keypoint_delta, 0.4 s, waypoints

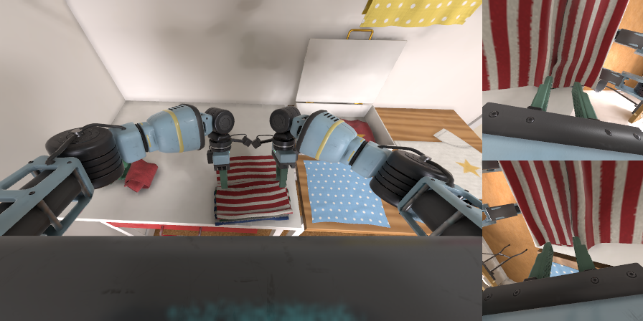R 135 556 308, 3 87 -49, -7 49 87, 34. L -57 555 303, 4 88 -48, 7 -48 -87, 34. Base. Head 0 55. Camera 736, 0 82 57, 100 0 0

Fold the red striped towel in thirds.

R490489559494545573494510585 L483489557492546575491510587 B500500500 E500499
